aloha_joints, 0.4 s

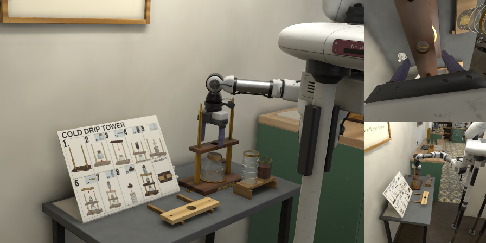R joints 51 96 -87 103 -84 92 128, 745 3 180, 1 0 -100, -97 -24 -1, 80. Torso joints 631. Base. Camera -624 1026 679, 81 -53 -24, -53 -84 5
[0.894, 1.670, -1.518, 1.792, -1.474, 1.597, 2.232, 0.73, 0.631, 0.000, 0.000, 0.000]

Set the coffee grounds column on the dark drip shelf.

[1.049, 1.713, -1.416, 1.962, -1.482, 1.587, 2.001, 0.73, 0.631, 0.000, 0.000, 0.000]
